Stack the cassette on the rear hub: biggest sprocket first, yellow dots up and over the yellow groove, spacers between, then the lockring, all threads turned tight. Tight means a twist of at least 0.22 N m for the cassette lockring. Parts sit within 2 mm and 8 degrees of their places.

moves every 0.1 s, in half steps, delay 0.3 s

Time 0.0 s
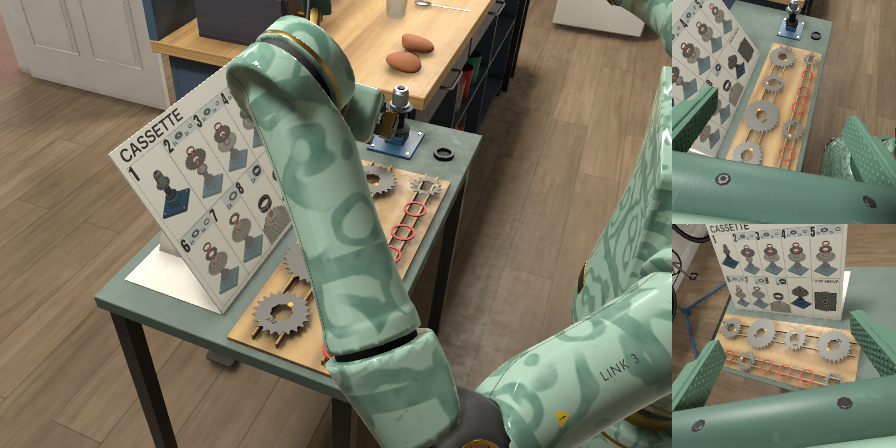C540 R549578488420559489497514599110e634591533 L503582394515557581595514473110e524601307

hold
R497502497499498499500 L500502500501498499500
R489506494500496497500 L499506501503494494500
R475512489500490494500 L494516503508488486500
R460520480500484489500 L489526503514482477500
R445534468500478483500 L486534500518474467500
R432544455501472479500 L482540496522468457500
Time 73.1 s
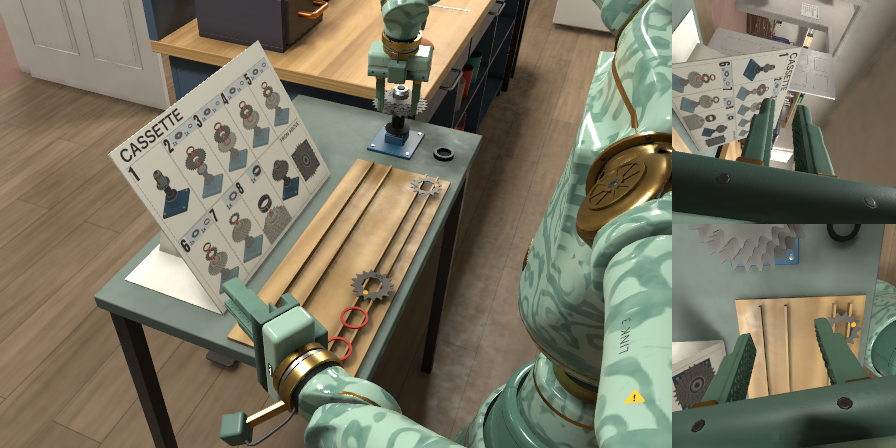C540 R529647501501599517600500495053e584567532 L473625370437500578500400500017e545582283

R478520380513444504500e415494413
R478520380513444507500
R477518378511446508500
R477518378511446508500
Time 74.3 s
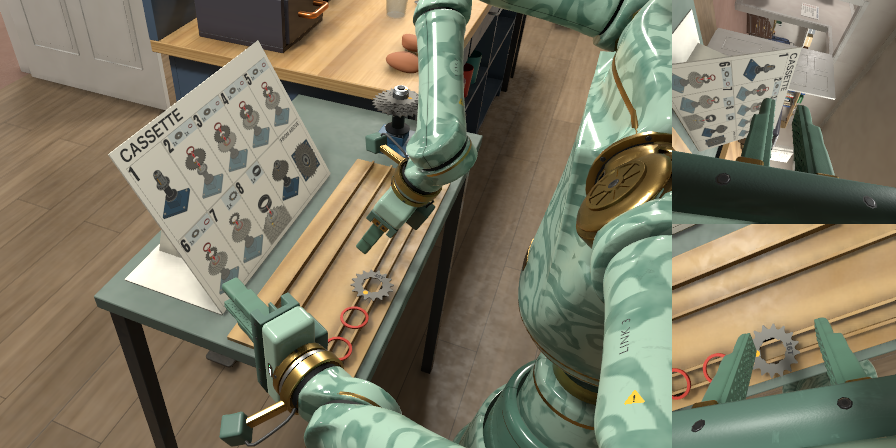C540 R515660424458588520542499591053e545571470 L473625370437500578500400500017e545582283

R490518462500482506500e497530483
R494506486e499514496
Re500500503
R499498501499500501500
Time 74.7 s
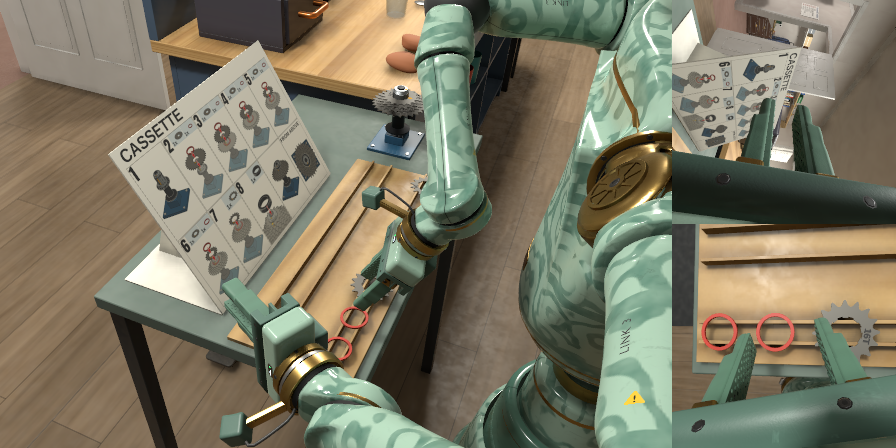C540 R512667405447584509515499599053e544579460 L473626370437500578500400500017e545582283

hold
hold
R492516503e497524508
R484532504e497544511
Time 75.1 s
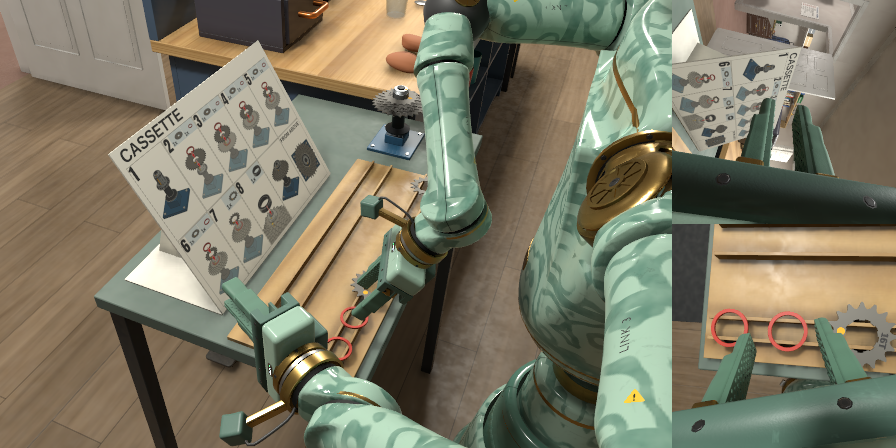C540 R512667405446584508514500599053e544579460 L473625370437500578500400500017e545582283

R484534504e499542507
R489528503
R496522501
R499516501
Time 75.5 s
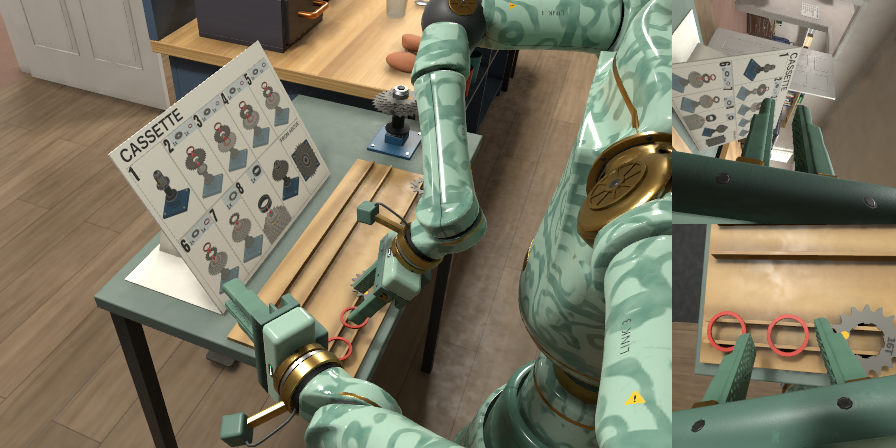C540 R509671405446584508514500599053e544586462 L473625370437500578500400500017e545582283

R500510500
hold
hold
R500498500500500500486
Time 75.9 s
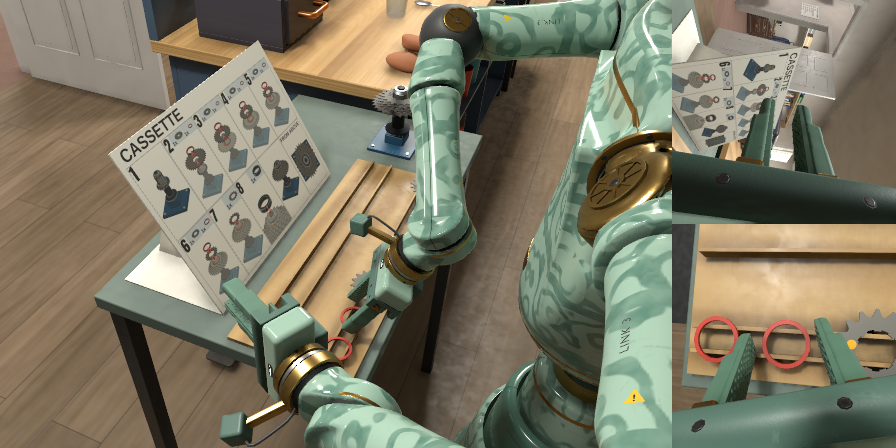C540 R508676406446584508514500599053e544590461 L473625370437500578500400500017e545582283

hold
hold
hold
hold
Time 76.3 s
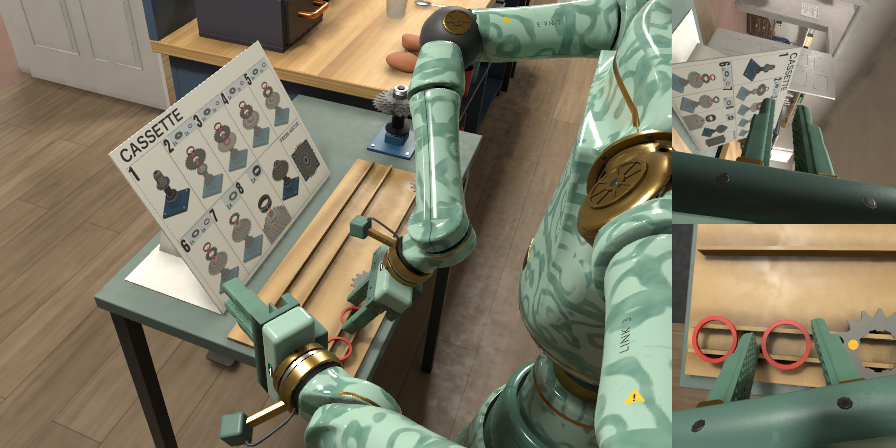C540 R508676406446584508514500599041e544590461 L473625370437500578500400500017e545582283

hold
R503472506
R504448518
R512450557
R519462598
R525468620
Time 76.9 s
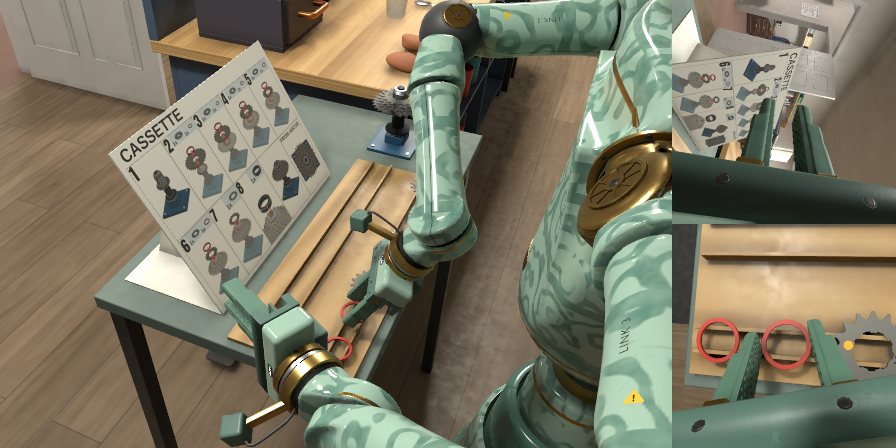C540 R508670407446584508514500599041e544585464 L473625370437500578500400500017e545582283

R526472627e527454614
R526474627e539454614
R526474627e550456612
R526474630e563462613
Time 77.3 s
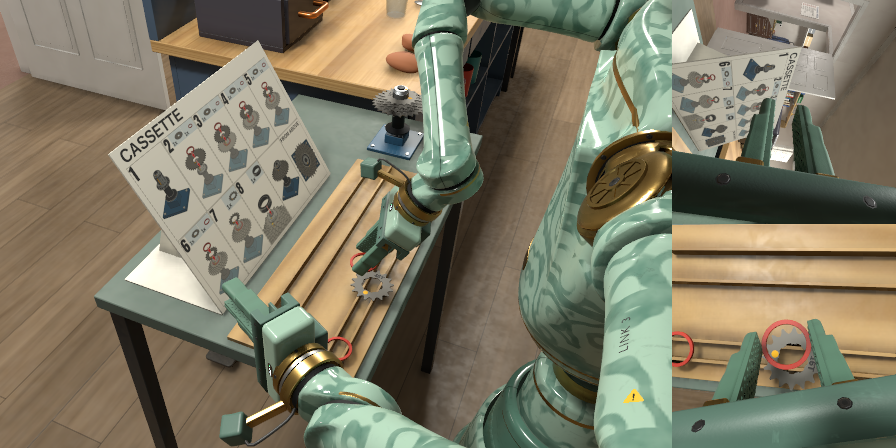C540 R513663431446584507514500599041e547575486 L473625370437500578500400500017e545582283

R526474630e578464614
R527474629e592468611
R526474627e608486610
R525472626499502499500e629510611
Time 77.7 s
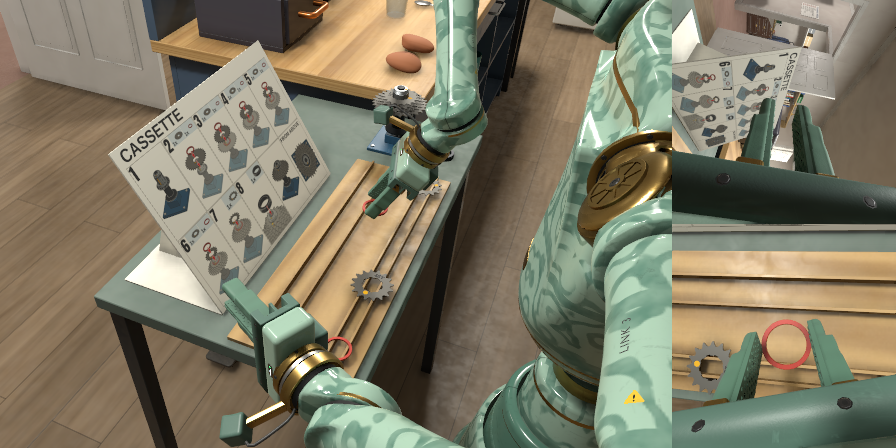C540 R518657459446584508514500599041e561567511 L473626370437500578500400500017e545582282

R526474627e649538605
R523474627500500500500e657550588
R523474627501500501500e652558563
R525472629e642546539
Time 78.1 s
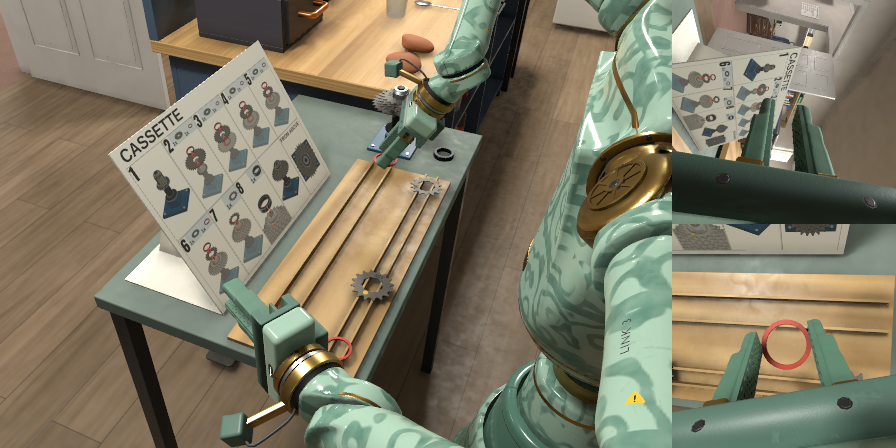C540 R523651487446584507514501599041e589569535 L473626370437500578500400500017e545582282

R526476624e623540518
R520482613
R517490602
R516494592
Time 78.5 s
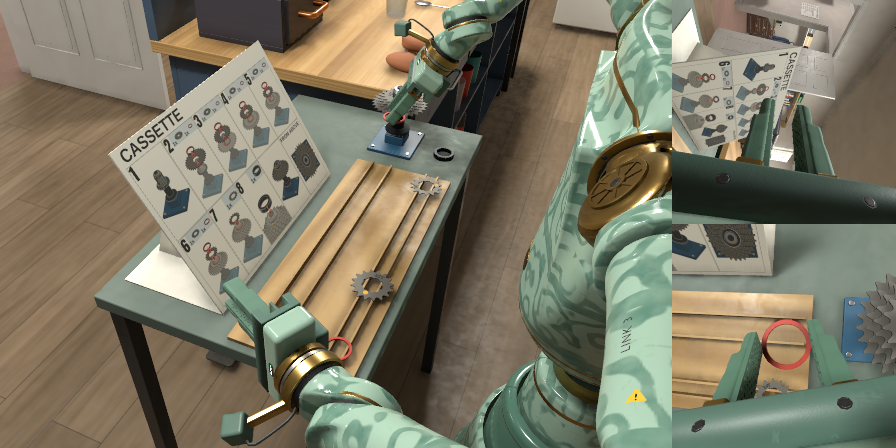C540 R529644517446584507514501599041e620579544 L473625370437500578500400500017e545582283

R514498582
R512506559
R507512532
R504508513
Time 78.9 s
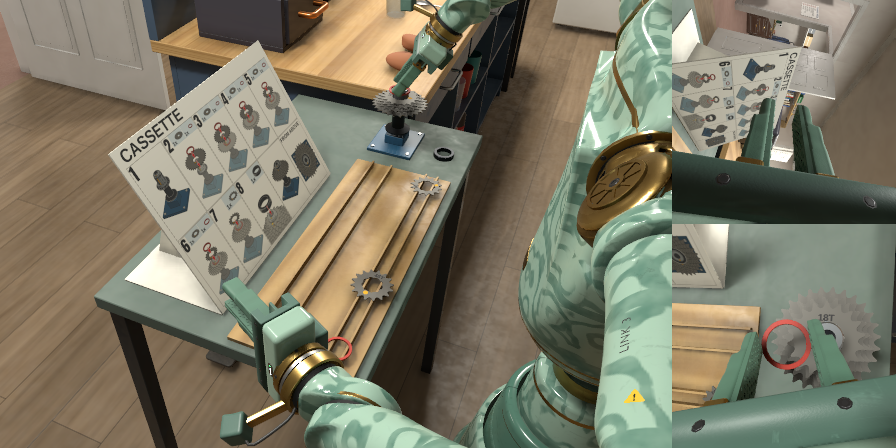C540 R532643535446584507514500599041e632583544 L473625370437500578500400500017e545582283

hold
hold
R500500500
hold
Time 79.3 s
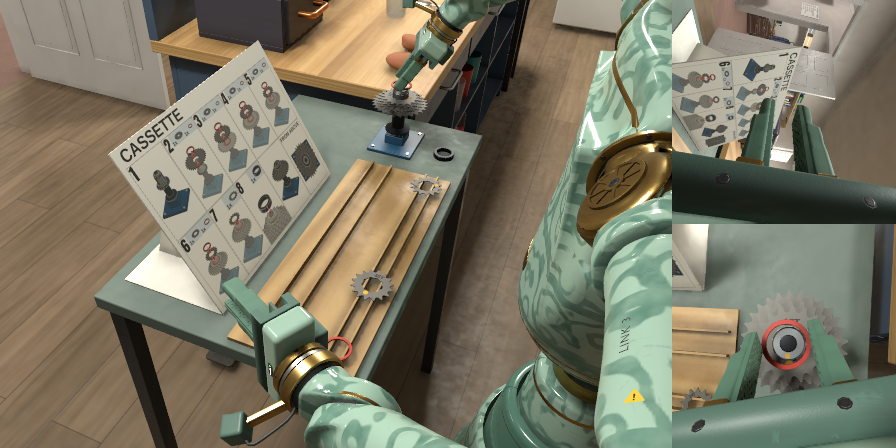C540 R533645539446584507514500599041e634584543 L473625370437500578500400500017e545582283

R499504501501500501500
R500508503
R501510501
R500512500
R500512500
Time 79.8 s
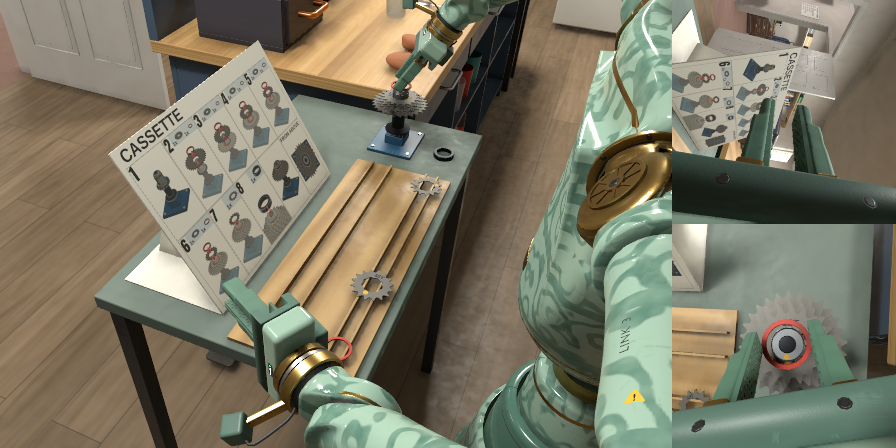C540 R533646540446584508514500599041e633584543 L473625370437500578500400500017e545582283

R500512500
R501514499
R501516499
R500510500
